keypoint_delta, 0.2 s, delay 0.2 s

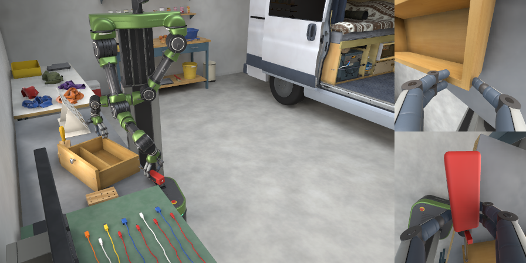R -265 1011 1544, -10 99 -5, -68 -10 -73, 34, tips 0 -21 141, 12 30 148, -12 30 148. L -639 935 1890, 32 88 -35, -65 47 60, 41, tips 0 29 145, 12 -28 147, -12 -31 146. Base. Camera 1045, 0 43 90, 100 1 0

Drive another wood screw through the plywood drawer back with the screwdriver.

R512500491485498489505500511t500537479i500459481m500459481 L498507504526481479473520528t500473492i500500500m500539486 B500500499
